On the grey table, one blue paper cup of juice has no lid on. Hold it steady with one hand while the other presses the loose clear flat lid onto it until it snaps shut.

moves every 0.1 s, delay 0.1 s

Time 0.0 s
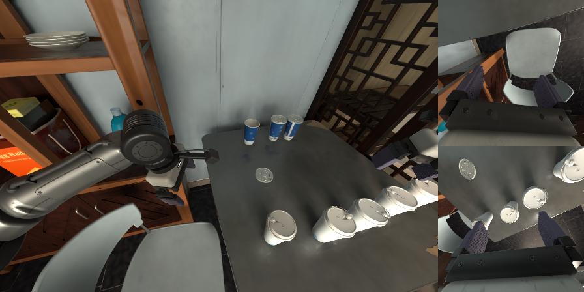C543 R615576310490598518596514477094e653550229 L475585305517598511484514402094e399567265

hold
R500498500 L500498500
R500493500e500493500 L500493500e500493500
R500485500e500485500 L500485500e500485500
R500478500e500479500 L500478501e500478500
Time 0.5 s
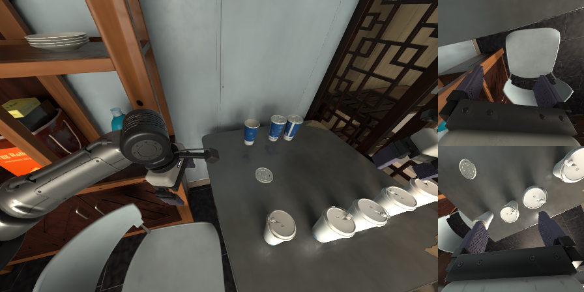C543 R615575310490598518596515477094e653551229 L475584305517598511484514402094e399567265

R500474501e500479502 L500474501e501476500
R500474500e500479502 L500474500e501476500
R500477500e500478501 L500476499e500477500
R500477500e500477500 L500477499e500477500
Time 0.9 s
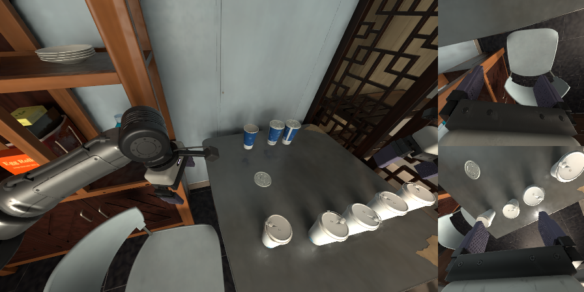C543 R615574310490598518596514477094e653552230 L475583305517598512484514402094e399567265

R500478500e500477500 L500478500e500478500
R500477500e500477500 L500477501e500477500
R500478500e500477500 L500478500e500477500
R500477500e500477500 L500477500e500477500
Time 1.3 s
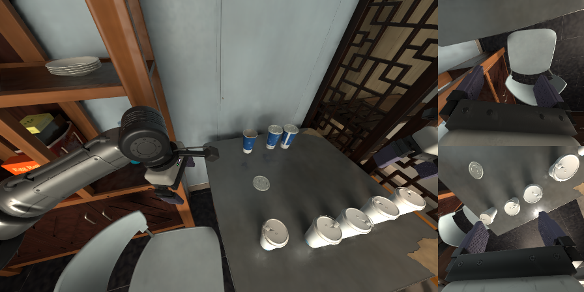C543 R615574310490598518596514477094e653552230 L475583305517598511484514402094e399567265

R500477500e500477500 L500478500e500478500
R500479500e500477500 L500479500e500478500
R500484500e500476498 L500484500e499480500
R500491500e500484498 L500490500
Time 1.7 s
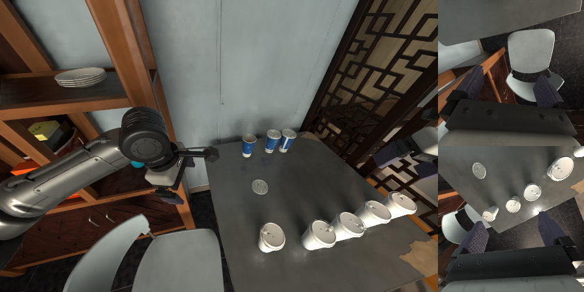C543 R615575310490598518596515477094e653552230 L475584305517598511484514402094e399567265

hold
hold
hold
L500499500
